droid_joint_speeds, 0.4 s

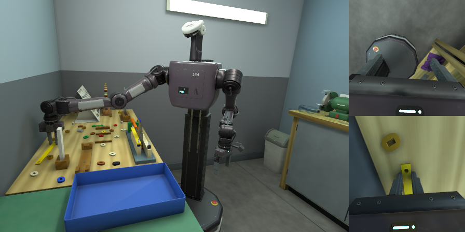R joints 48 33 27 34 27 -89 75, 509 -655 792, 0 0 -100, -60 80 0, 19. L joints -47 -3 2 135 7 -88 58, 222 240 721, 0 0 -100, 93 -36 0, 110. Torso joints 680. Base. Camera 1208 342 1252, -90 -36 -26, -38 92 5

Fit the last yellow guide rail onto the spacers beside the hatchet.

[-0.03, 0.03, -0.09, 0.22, 0.09, -0.23, -0.05, 1.00, 0.00, 0.00, 0.00, 0.00, 0.00, 0.00, 0.00, 0.00, 0.000, 0.000, 0.000, 0.000]
